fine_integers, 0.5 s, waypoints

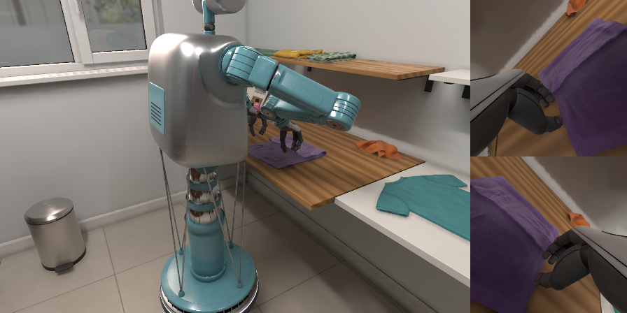R 348 -120 851, 0 0 -100, 100 0 0, 29, tips 15 25 125, 21 69 126, 4 69 126. L 346 112 851, 0 0 -100, -100 0 0, 29, tips 15 -25 124, 21 -69 125, 4 -69 125. Base. Camera -396 -988 1328, 45 79 -41, 87 -50 -2
34841,-11965,85119,-22218,-22166,31,2926,1533,2470,12451,2132,6884,12561,402,6908,12569,34584,11214,85061,22183,-22235,-8,2924,1517,-2475,12387,2103,-6895,12530,392,-6904,12503,0,0,0

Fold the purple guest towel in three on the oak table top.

34574,-11966,85243,-22237,-22189,-21,2950,1533,2467,12403,2135,6878,12563,399,6900,12572,34319,11206,85189,22202,-22260,42,2934,1513,-2487,12387,2103,-6845,12500,397,-6951,12491,-6230,-101,-35
